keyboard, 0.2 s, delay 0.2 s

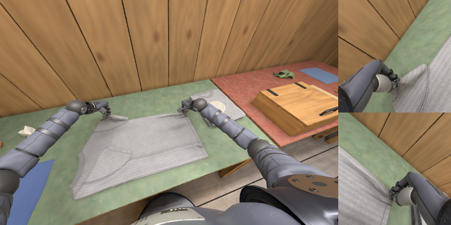R 104 581 531, -4 99 12, -30 -13 94, 0, tips 15 39 125, 22 52 126, 5 50 126, -13 47 122, -28 49 109. L -390 541 476, -4 99 12, -13 12 -98, 0, tips 13 -40 125, 21 -52 126, 3 -50 126, -13 -47 122, -28 -49 109. Base. Head -12 48. Camera 1427, 0 74 67, 100 0 0

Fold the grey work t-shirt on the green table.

-
